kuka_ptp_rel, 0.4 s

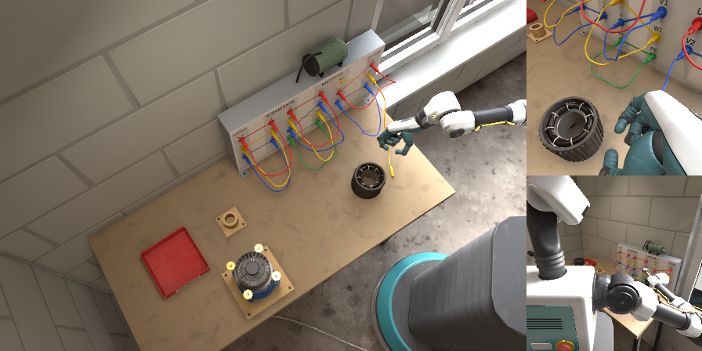R joints -10 62 117 63 -51 55, 435 -338 124, 3 60 -80, 94 -30 -18, 11, tips 17 28 106, 17 66 108, 7 44 74, -10 40 66, -21 39 60. Torso joints 422. Base. Camera 642 347 1418, 13 -37 -92, -97 -23 -5

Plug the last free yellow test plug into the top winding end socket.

PTP_REL {A1 -0.58, A2 -4.24, A3 -8.96, A4 14.27, A5 3.89, A6 -36.63}
GRIP(11.3)
